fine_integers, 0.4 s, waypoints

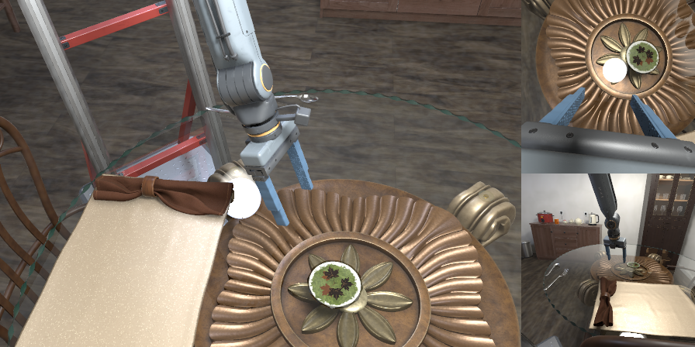R 695 24 840, 34 13 -93, 42 -91 2, 97. Camera 1199 -381 1603, -58 38 -73, 58 81 -4
69542,2402,83957,-29579,-6617,-5689,9717

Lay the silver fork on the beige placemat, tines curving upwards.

59662,4855,84629,-30575,-6995,-4588,7491
